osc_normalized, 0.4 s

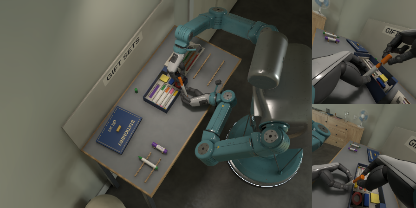R 514 -94 125, -23 26 -94, 71 70 2, 3, tips 16 34 124, 16 58 126, 7 45 63. L 487 -65 48, 66 -67 -34, -70 -71 1, 10, tips 15 -34 124, 24 -58 125, 6 -59 125. Base. Camera 454 780 1799, 9 -40 -91, -100 -7 -7

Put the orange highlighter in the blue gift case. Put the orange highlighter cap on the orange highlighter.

[-0.026, 0.029, -0.096, 0.000, 0.000, 0.000, 1.00, 0.000, 0.000, 0.000, 0.000, 0.000, 0.000, 0.000, 0.000, 0.000, 0.000, 0.000, -0.006, 0.000, 0.000, 0.000, 1.00, 0.000, 0.000, 0.000, 0.000, 0.000, 0.000, 0.000, 0.000, 0.000, 0.000, 0.000, 0.000]
